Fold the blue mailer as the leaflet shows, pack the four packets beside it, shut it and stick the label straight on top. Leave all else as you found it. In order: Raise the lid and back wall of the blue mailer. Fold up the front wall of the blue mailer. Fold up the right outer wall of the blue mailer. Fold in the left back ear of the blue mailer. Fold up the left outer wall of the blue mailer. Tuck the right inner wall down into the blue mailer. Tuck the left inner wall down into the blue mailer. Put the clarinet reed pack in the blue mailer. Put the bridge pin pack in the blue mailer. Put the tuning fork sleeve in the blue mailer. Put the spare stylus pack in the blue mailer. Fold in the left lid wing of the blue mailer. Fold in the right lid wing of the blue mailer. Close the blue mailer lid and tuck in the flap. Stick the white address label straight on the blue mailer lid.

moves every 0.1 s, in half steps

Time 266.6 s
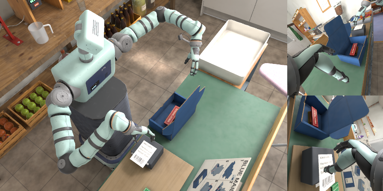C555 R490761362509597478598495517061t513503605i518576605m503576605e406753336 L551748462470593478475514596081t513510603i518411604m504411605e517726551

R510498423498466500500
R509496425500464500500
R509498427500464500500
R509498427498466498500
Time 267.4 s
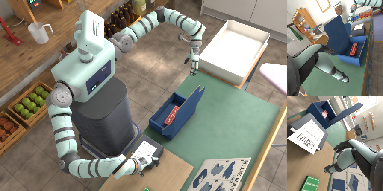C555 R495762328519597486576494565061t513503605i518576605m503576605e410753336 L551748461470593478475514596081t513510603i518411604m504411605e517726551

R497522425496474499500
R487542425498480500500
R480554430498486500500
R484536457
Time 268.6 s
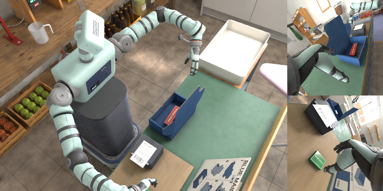C555 R493776310522597489562495578061t513503605i518576605m503576605e416752338 L551748461470593478475514596081t513510603i518411604m504411605e517725551

R492560499
R496544499
R496534501
R495528503
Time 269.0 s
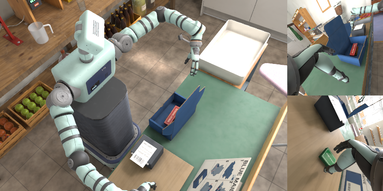C555 R492787310522597490559495580061t513503605i518576605m503576605e416757340 L551748461470593478475514596081t513510603i518411604m504411605e517725551

R497516504
R498504502
hold
hold
Rt500506500i500494500m500494500
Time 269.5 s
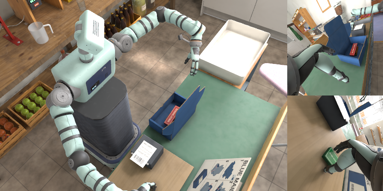C555 R492790310522597490559495580061t513503605i518576605m503576605e416758340 L551748461470593478475514596081t513510603i518411604m504411605e517725551

Rt500511500i500488500m500489500
Rt500512500i500488500m500488500
Rt500511500i500488500m500488500
Rt500510500i500489500m500488500
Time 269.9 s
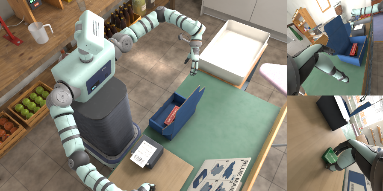C555 R492790310522597490559495580039t512512605i518563606m503563606e416758340 L551748461470593478475514596081t513510603i518411604m504411605e517725551

Rt501502500i500499500m500500499
Rt501511499i499495499m500500499
Rt502520496i499491497m500498498
Rt502521495i499489497m500495498
Rt502522495i500485497m500491498
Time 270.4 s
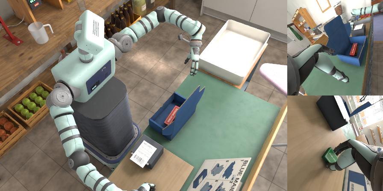C555 R492790310522597490559495580037t512514605i517563605m503564605e416758340 L551748461470593478475514596081t513510603i518411604m504411605e517725551

hold
hold
hold
R498486502
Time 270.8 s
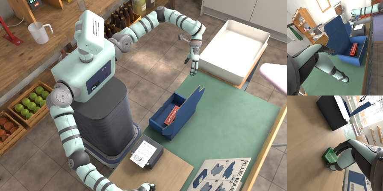C555 R492790310522597490559495580036t512514605i518563606m503563605e416758340 L551748461470593478475514596081t513510603i518411604m504411605e517725551

R498474502
R498468502
R496462501
R498434502
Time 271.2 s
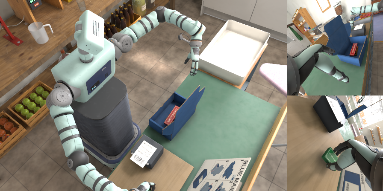C555 R492784310522597490559495580036t513514605i518562606m503563605e416755339 L551748461470593478475514596081t513510603i518411604m504411605e517725551

R497408504
R496404526500512500500
R494416552500524500500
R494444568500530498500
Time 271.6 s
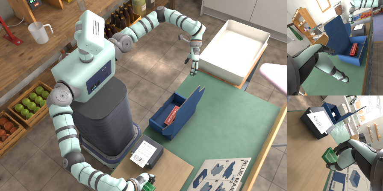C555 R492765316521597487566496575036t513514605i518562606m503563605e412750336 L551748461470593478475514596081t513510603i518411604m504411605e517725551

R493472572502534498500
R495490574502534498500
R495498576502534498500
R495498576502534498500e480516501
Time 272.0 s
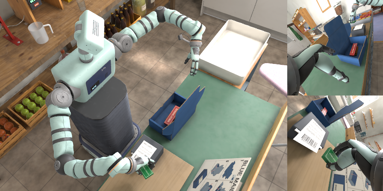C555 R491761332517597482584495555036t513514605i518562606m503563605e403754335 L551748461470593478475514596081t513510603i518411604m504411605e517726551

R495498576502534500500e490510502
R495498576502536500500
R495498574502536498500
R495498574502534498500
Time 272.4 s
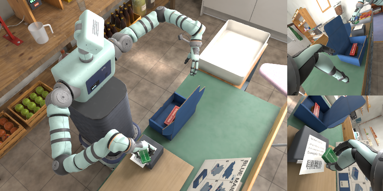C555 R490761348512597478595495530036t513514605i518562606m503563605e401754335 L551748462470593478475514596081t513510603i518411604m504411605e517725551

R495498574502534500500
R495498574502534500500
R495496574502534500500e548478505
R495496574502534500500e557474509
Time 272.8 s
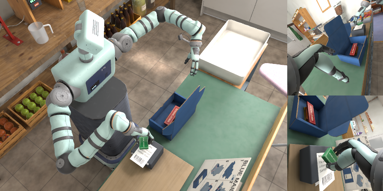C555 R489761365506597476600495504036t513514605i518562606m503563605e408749335 L551748461470593478475514596081t513510603i518411604m504411605e517726551

R497498574502536500500
R505498574502534500500
R521496574502532500500
R544496573500530500500
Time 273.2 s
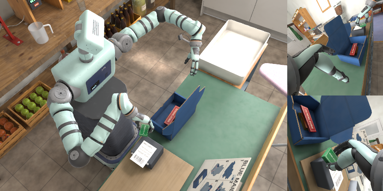C555 R491762381499597475597495478036t513514605i518562606m503563605e425739340 L551748461470593479475514596081t513510603i518411604m504411605e517726551

R564496572500526500500e604462564
R574498574502524498500e598472575
R574498574502526498500e588474584
R572496572500526498500e579476591
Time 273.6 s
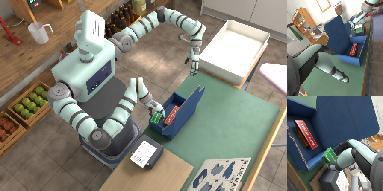C555 R507762397493597475591495458036t513514605i518562606m503563605e447730356 L551748462470593479475514596081t513510603i518411604m504411605e517725551

R572500570500524498500e570484598
R570516561502520498500e557508592
R566534548503514496500
R549564526
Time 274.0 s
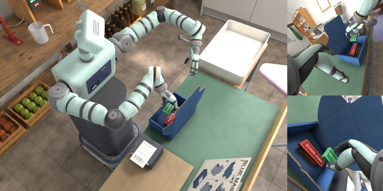C555 R523766411490597476583495444036t513514605i518562606m503563605e460729377 L551748462470593478475514596081t513510603i518411604m504411605e517726551

R529582506
R512572498
R500550498502500498500t500521495i499485496m501492498
R496526499
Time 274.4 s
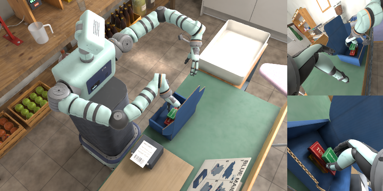C555 R528781412490597476583495444036t512514605i518562606m503563605e461740380 L551748461470593478475514596081t513510603i518411604m504411605e517725551

hold
hold
hold
Rt502516497i500490498m500494499
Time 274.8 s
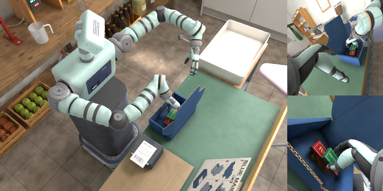C555 R528782412490597477583495444036t511514604i518562605m504563605e461740380 L551748462470593478475514596081t513510603i518411604m504411605e517725551

Rt501506500i500496500m500498500
Rt500499500i500501500m500501500
Rt500499500i500501500m500501500
Rt500499500i500502500m500502500
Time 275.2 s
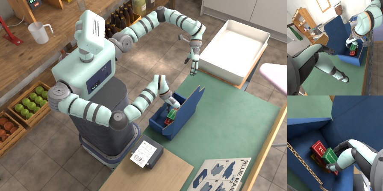C555 R528782412490597477583495444040t511511605i518563606m504564606e461740380 L551748462470593478475514596081t513510603i518411604m504411605e517725551

Rt500498500i500502500m500502500
Rt500495500i500506500m500506500
Rt501494500i500508500m500507500
Rt501496500
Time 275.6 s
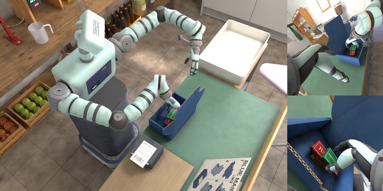C555 R528782412490597477583495444049t511507605i518569606m504569606e461740380 L551748462470593478475514596081t513510603i518411604m504411605e517725551

Rt501499500
hold
hold
Rt501500500
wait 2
R498472500t500494500i500506500m500506500 L509502495498494514500
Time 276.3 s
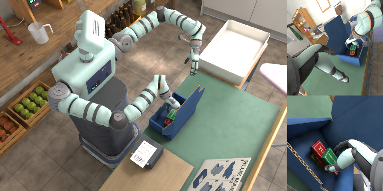C555 R528782412490597477583495444054t513506605i518572606m504572606e461740380 L551748461469592478474514596081t513510603i518411604m504411605e517725551

R496448499t500489500i500511500m500512500 L522508489494488527500
R490436502t500485499i500514499m500516500 L526510486491486531500
R481430503t500488498i500511498m500512499 L526510486491484531500
R468432497 L526510486491484531500
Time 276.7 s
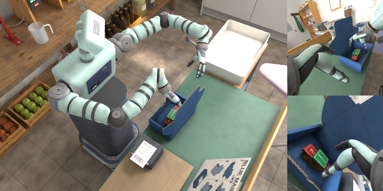C555 R526768412491597477583495444081t512491604i518587605m504588605e461733379 L558750458450581468461512591081t513510603i518411604m504411605e521732546

R456442493500498500500 L524510487494486529500e516548472
R466466495502486502500m500501500 L522510487494486529500e517554468
R480490497504472503500 L524510485491484531500e515550468
R488502498506466503500 L526512486491484531500e513546468
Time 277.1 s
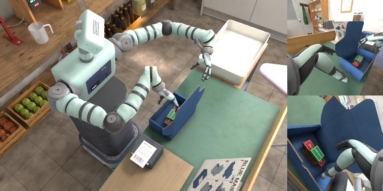C555 R520763411494597478590496457081t512489603i518589604m504590605e458730372 L563753455437565457448506585081t513510603i518411604m504411605e524742540

R488502500506466503500 L525512482494486529500e512544463
R488502500504466503500 L524514463495490521500e516546446
R488502500504466503500 L517518442496492512500e520540436
R488502500506466503500 L489520426497496506500
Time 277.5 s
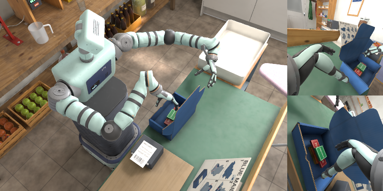C555 R518764411497598480598499482081t512489603i518589604m504590605e454738366 L568757445431553451442501582081t513510603i518411604m504411605e527751530

R488502500506466501500 L461520425
R488500500506466501500e482538485 L466510454
R488500500504466503500e484536487 L486500486
R488502500504466503500
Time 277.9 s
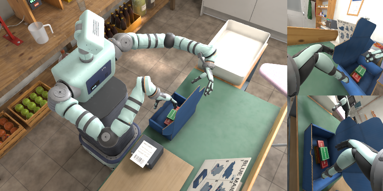C555 R516764411501599483600501509081t512489603i518589604m504590605e450745362 L563759436431553450442501582081t513510603i518411604m504411605e528755526

R490504500506466503500
R490502500506466503500
R488500498506466501500
R488500498506466501500
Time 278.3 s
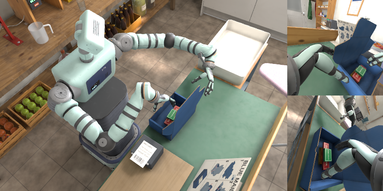C555 R515765411503599488594501535081t512489603i518589604m504590605e446750359 L563759437431553450442501582081t513510603i518411604m504411605e528755526

R488502500504466503500
R488502500504466503500
R490502500506466503500 L496498499
R490502500506468503500
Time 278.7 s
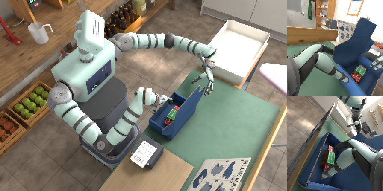C555 R513767412504600492581502558081t512489603i518589604m504590605e443754358 L563760436431553450442501581081t513510603i518411604m504411605e528755526

R488502500504466501500
R488500498506466501500e497518506
R490508499506468503500e499520510
R494538501502480502500e492534511
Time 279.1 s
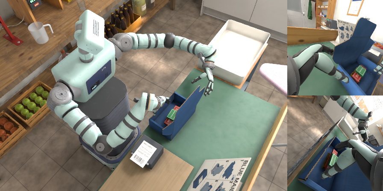C555 R511769412504600497565500576081t512489603i518589604m504590605e442758358 L563759436431553450442501581081t513510603i518411604m504411605e528755526

R496572501e482554513
R496586499e475562517
R496582499e475558518
R496562499
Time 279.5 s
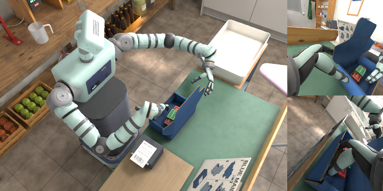C555 R511788412504600497564500577081t512489603i518589604m504590605e437770362 L563760436431553450442501581081t513510603i518411604m504411605e528755526

R496542499
R498534500
R498530500
R496518499
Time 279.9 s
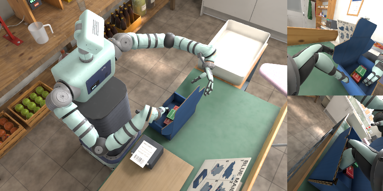C555 R511793412505600498564499577081t512489603i518589604m503590604e435775363 L563759437431553450442502582081t513510603i518411604m504411605e528755526

Rt501500500
hold
Rt501501500m501499502
hold
R498514500t501502501m501499503
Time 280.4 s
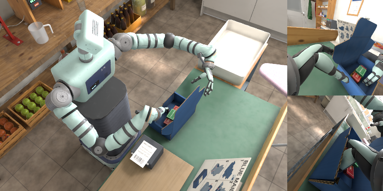C555 R511793412506600498564498577081t512489602i518589604m503590604e434775363 L563759436431553450442501582081t513510603i518411604m504411605e528755526

L500496500
L502496498
Rt502502500
Rt502502500 L500498500
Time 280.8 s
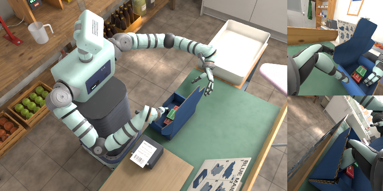C555 R511793412506600498564497576081t512489603i518589604m503590605e434775363 L563759436431553450442501581081t513510603i518411604m504411605e528755525

hold
Rt502503500
Rt502504501
Rt502505501
Rt502507502
Rt502508502
Rt499496499m500499500
Rt499500500
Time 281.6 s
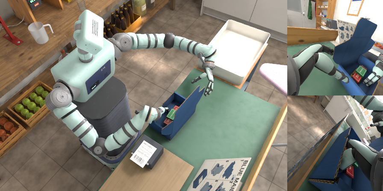C555 R511793412506600498564498577081t512489602i518589604m503590604e434775363 L563759436431553450442501581081t513510603i518411604m504411605e528755525

Rt499503501
Rt499503501m500500501
hold
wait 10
L478500513499496496500
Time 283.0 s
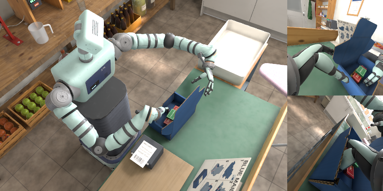C555 R511793412505600498564498577081t512489603i518589604m503590604e435775363 L563759436431553450442502581081t513510603i518411604m504411605e528755525

L456502526495490491500
L449504527490486488500
L451506519486482486500
L450508507487478482500
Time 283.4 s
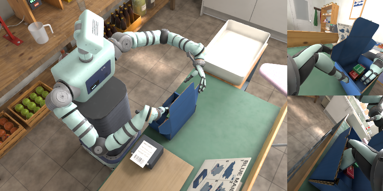C555 R511793412505600498564498577081t512489603i518589604m503590604e435775363 L553761441443555439434512574081t513510603i517410604m504411605e519759540

L450508498489478480500
L449508490491478480500
L450508480493478479500i501503501
L450508470495480479500e490496513
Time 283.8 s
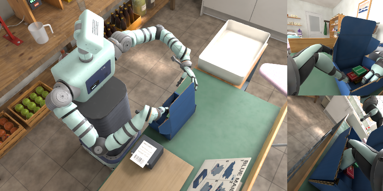C555 R511793412505600498564498577081t512489603i518589604m503590604e434775363 L544763439464558427425529559081t513510603i516409603m504411605e512758551

L451508460495482479500i502504502e492540487
L459506449497480479500e489592452
L471504439499476478500e488614419
L486504433501476478500i502503501
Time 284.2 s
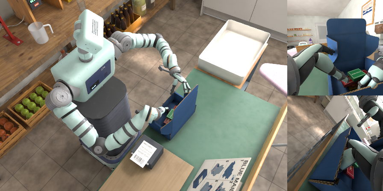C555 R511793412505600498564498577081t512489603i518589604m503590604e434775364 L536765429487560421422543546081t513510603i517412605m504411605e509774542

L498504435501478480500
L505502452500486488500
L512500474501494496500i501497499
L515500484i500496499
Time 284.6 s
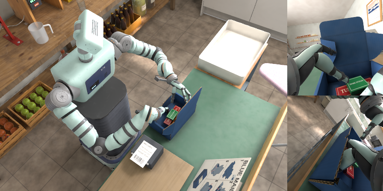C555 R511793412505600498564498577081t512490603i518589604m503590604e435775364 L537765419501561421422550537081t513510603i519416606m504411605e508785528

L514500486i499495499
L509500491m499498500
L504500501
L490498527501506506500
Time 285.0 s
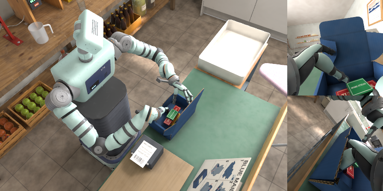C555 R511793412505600498564498577081t512490603i518589604m503590604e435775364 L539765418501561421422550537081t513510603i518413605m504412606e509785526

L480496554500514512500m499497499
L490494567499520518500
L508494568501524522500m500500499
L525494562501522520500i500497499m500501500
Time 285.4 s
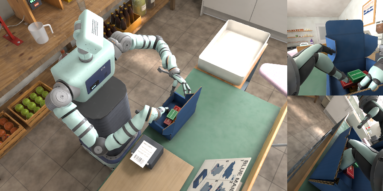C555 R511793412505600498564498577081t512490603i518589604m503590604e435775364 L536765431483560422422540548081t513510603i518413605m503409605e510770545

L536492556500518516500i500498499
R498490500 L534490544503518507500
R496446499497502504500 L522488526511518496500
R496402501t501498500 L504484511518522487500
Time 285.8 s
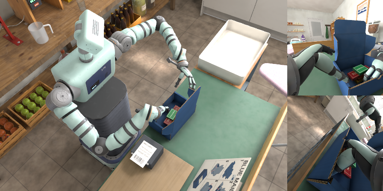C555 R511789412504600497565500576081t511491603i518589604m503590605e436772362 L543763441469562428428534560081t513510603i518411604m503410605e513745555

R495386503e535430483 L491484509519528485500
R490400497502504500500t501497499e523442483 L491484509519528485500
R482426485508512501500t500499500e501464478 L493484507519526485500
R476452474514520502500t500501500 L493486507519526485500
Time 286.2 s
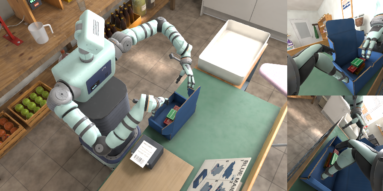C555 R509768411503600499568498573081t512488602i518589604m503590605e440759357 L542761443464575444446532578081t513510603i518411604m503410605e515745552

R470468469518526501500 L495486507519526483500
R469476467520530501500 L495486507519526483500
R466478469522530503500 L495488507519526485500
R466480469522530503500 L495488507519526485500
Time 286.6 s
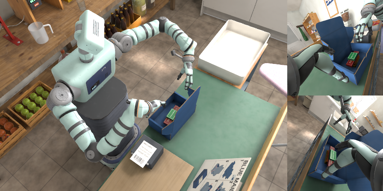C555 R503762405504599513583490555081t512489603i518589604m503590605e432760350 L542759445465586463467526591081t513510603i518411604m503410605e519742547

R467480467520528503500 L493486507519526485500
R467478467520528503500 L490492500517526484500
R467478467520530503500 L483500489511528483500
R467480467520530503500e454510481 L479504481505530482500
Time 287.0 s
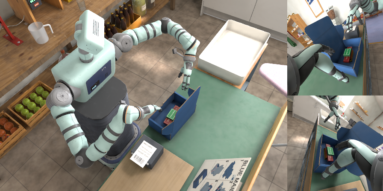C555 R496758398507596527593484533081t512489603i518589604m503590605e421760343 L540758446470593480490518598081t513510603i518411604m503410605e523740542

R466480469520528503500 L475508476503530482500
R473484468522526501500 L474510474502530484500
R483492463524526500500 L474510474502532484500
R492500462526524500500 L473510476503532482500
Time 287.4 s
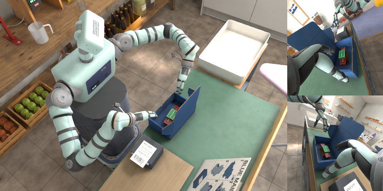C555 R491755391513590541598481509081t512489603i518589604m503590605e410763340 L535761440479597488516515598081t513510603i518411604m503410605e527744533

R495502465526522500500 L473510476503530482500
R495500465526524500500 L473510476502530484500
R495500465526524500500 L475510476500530484500
R495500465527524498500e470532512 L475510476500530484500
